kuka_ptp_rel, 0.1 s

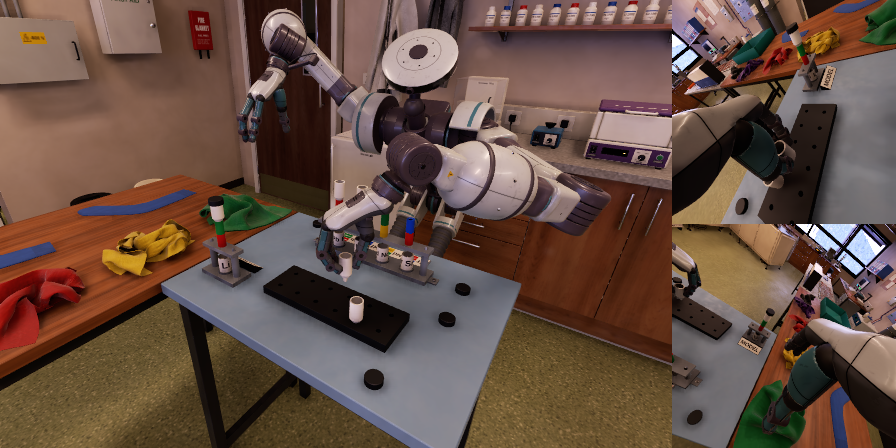R joints 20 134 37 119 102 -57 58, 659 -218 1151, 0 0 -100, 100 0 0, 119, tips 21 -14 152, 30 130 154, 6 130 155. L joints 117 46 -65 90 85 -72 -3, 855 188 969, 0 0 -100, -71 71 0, 18, tips 21 -37 153, 34 -75 155, 9 -76 154. Torso joints 285. Camera 1387 544 1374, -73 -52 -45, -59 81 1

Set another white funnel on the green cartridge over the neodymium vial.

R: PTP_REL {A1 0.08, A2 0.00, A3 0.08, A4 -0.13, A5 0.14, A6 -0.11, A7 -0.15}
L: PTP_REL {A1 0.68, A2 1.47, A3 0.46, A4 3.35, A5 0.58, A6 -0.59, A7 2.34}
L: GRIP(2.8)
SET_torso({t1 -1.5})
